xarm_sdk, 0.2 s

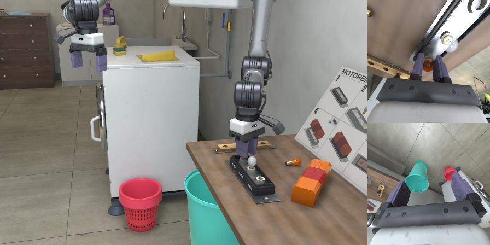R 536 -163 272, 0 0 -100, 0 -100 0, 94. L 452 359 66, -2 4 -100, 93 -36 -3, 24. Base. Camera 1413 699 532, -81 -47 -35, -51 86 2
right.set_servo_cartesian([535.9, -162.7, 272.3, 180.0, 0.0, 0.0])
right.set_gripper_position(850)
left.set_servo_cartesian([451.7, 359.3, 66.4, -178.0, -1.5, 68.5])
left.set_gripper_position(216)
base.move(0.0, 0.0, 0.0)

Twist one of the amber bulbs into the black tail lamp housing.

right.set_servo_cartesian([536.0, -162.6, 272.3, 180.0, 0.0, 0.0])
left.set_servo_cartesian([453.3, 359.0, 65.4, -178.2, -1.6, 54.8])
left.set_gripper_position(150)
